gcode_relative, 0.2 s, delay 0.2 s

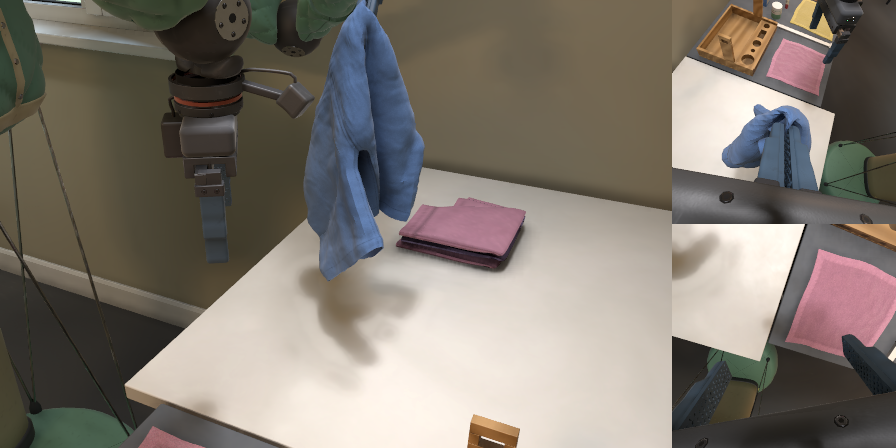R 631 -225 308, -1 0 -100, 38 -93 0, 110. L 710 93 467, -2 -70 -71, -100 1 1, 3. Base. Camera 903 -763 622, -23 85 -47, 96 26 0

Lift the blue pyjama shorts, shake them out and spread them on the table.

T2 G91 G1 X4.2 Y0.3 Z-3.1 A1.4 B0.4 C7.3 S0.0
